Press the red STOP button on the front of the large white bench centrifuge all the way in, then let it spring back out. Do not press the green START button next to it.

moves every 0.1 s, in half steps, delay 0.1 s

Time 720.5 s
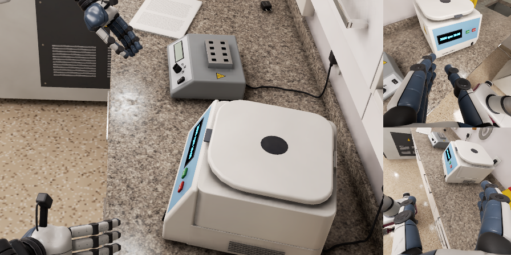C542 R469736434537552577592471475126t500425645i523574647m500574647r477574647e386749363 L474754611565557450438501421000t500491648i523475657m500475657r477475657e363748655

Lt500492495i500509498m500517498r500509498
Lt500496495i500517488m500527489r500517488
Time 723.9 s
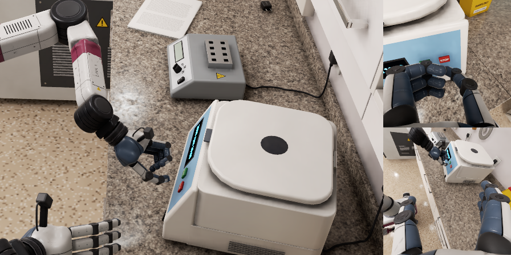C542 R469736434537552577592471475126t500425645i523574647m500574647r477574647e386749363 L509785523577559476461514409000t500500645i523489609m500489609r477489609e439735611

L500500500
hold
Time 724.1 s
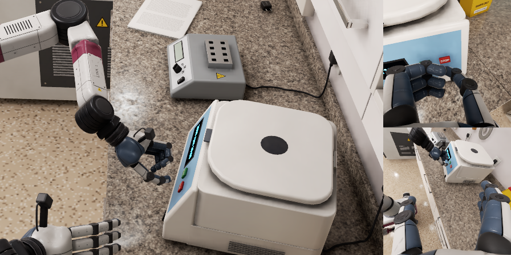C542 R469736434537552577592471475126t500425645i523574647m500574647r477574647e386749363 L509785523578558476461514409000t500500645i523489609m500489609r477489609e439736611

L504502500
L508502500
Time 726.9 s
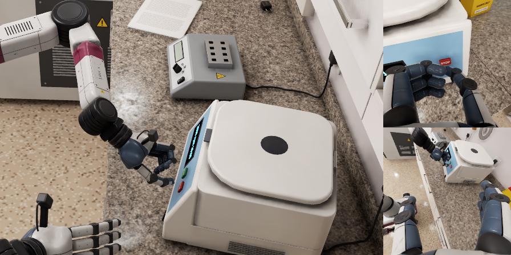C542 R469736434537552577592471475126t500425645i523574647m500574647r477574647e386749363 L510786523578558476461514409000t500501645i523489609m500489609r477489609e439736610

L425466513
L429468511
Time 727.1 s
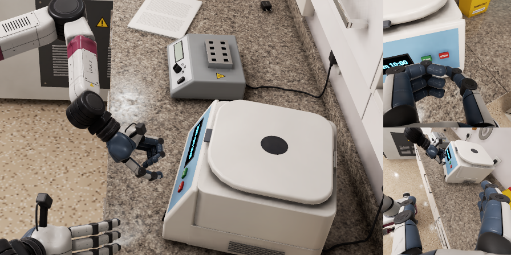C542 R469736434537552577592471475126t500425645i523574647m500574647r477574647e386749363 L502782524578558476461514409000t500501645i523489609m500489609r477489609e437734613

L440474509
L456480506
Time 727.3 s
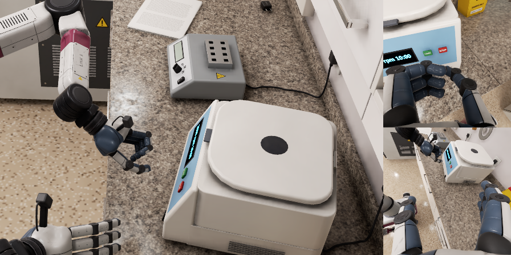C542 R469736434537552577592471475126t500425645i523574647m500574647r477574647e386749363 L494779526578558476461514409000t500500645i523489609m500489609r477489609e435731616

L470486505
hold
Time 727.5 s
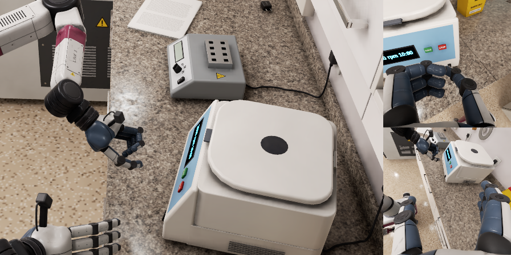C542 R469736434537552577592471475126t500425645i523574647m500574647r477574647e386749363 L490777526578558476461514409000t500500645i523489609m500489609r477489609e433730617

L496498502
hold
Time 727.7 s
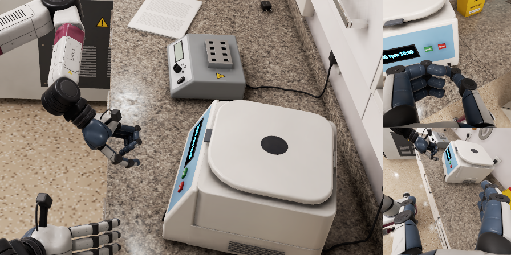C542 R469736434537552577592471475126t500425645i523574647m500574647r477574647e386749363 L489776526578558476461514409000t500500645i523489609m500489609r477489609e432729618

hold
Lt500501500
Lt500511504i500496511m500497511r500496511
Lt500534508i500480531m500480531r500480531
Lt500553506i500454537m500454537r500454537
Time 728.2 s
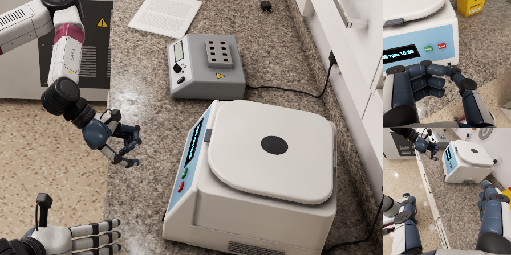C542 R469736434537552577592471475126t500425645i523574647m500574647r477574647e386749363 L489776527578558476461514409000t500502646i523489611m500488611r477489611e432729618

Lt500562497i500445524m500445524r500445524
Li500461508m500461508r500461508
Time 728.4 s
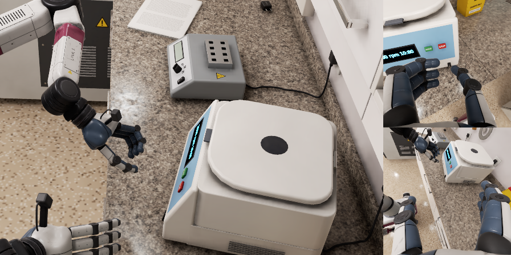C542 R469736434537552577592471475126t500425645i523574647m500574647r477574647e386749363 L489776527578558476461514409039t500526653i523469639m500469639r477469639e432729618

Lt500531492
Li500491499m500491499r500491499
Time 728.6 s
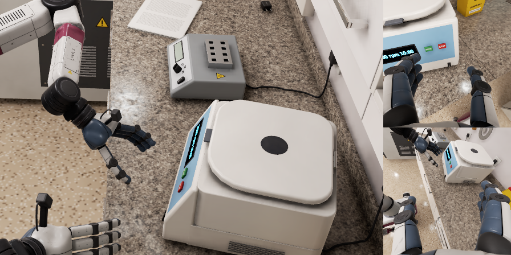C542 R469736434537552577592471475126t500425645i523574647m500574647r477574647e386749363 L489776526578558476461514409107t500560651i523435648m500435648r477435648e432729618

hold
hold
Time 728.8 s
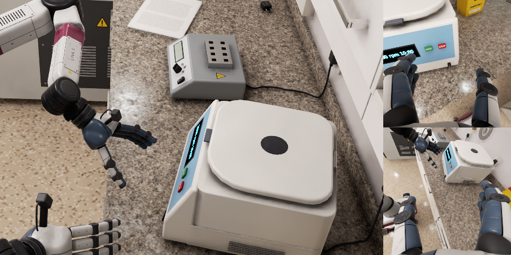C542 R469736434537552577592471475126t500425645i523574647m500574647r477574647e386749363 L489776527578558476461514409126t500573647i523429647m500429647r477429647e432729618

hold
Lt500501499
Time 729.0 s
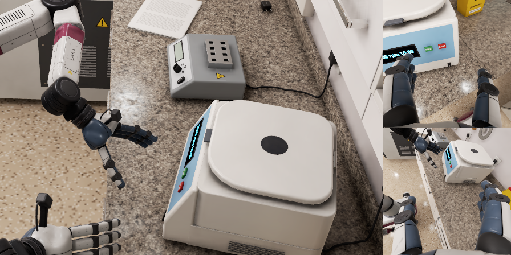C542 R469736434537552577592471475126t500425645i523574647m500574647r477574647e386749363 L489776527578558476461514409126t500575646i523426647m500426647r477426647e432729618

hold
hold
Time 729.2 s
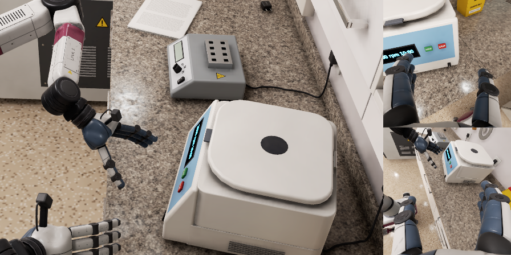C542 R469736434537552577592471475126t500425645i523574647m500574647r477574647e386749363 L489776526578558476461514409126t500575646i523426647m500426647r477426647e432729618

hold
hold
